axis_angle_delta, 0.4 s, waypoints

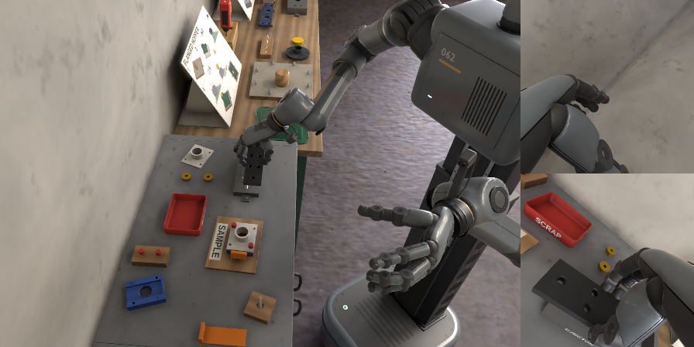R 424 -365 996, 0 0 -100, 81 -58 0, 44, tips 16 16 123, 26 77 125, 6 77 124, -14 42 56. L 553 189 1357, 83 -55 -7, -55 -82 -13, 96, tips 17 13 122, 29 -106 123, 6 -107 125, -18 -107 121. Base. Camera 902 435 1890, -37 -59 -71, -86 52 1

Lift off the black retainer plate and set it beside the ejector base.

right position: -1.2 11.2 -0.4; rotation: 0.77 -0.63 -0.08 0.9; gripper: 2.9; thumb: 0.3 2.9 -0.7; index: -0.1 -1.5 -0.3; middle: 0.0 -1.5 -0.4; ring: 0.0 0.0 0.0
left position: 0.0 0.1 0.0
base: 0.0 0.0 0.0
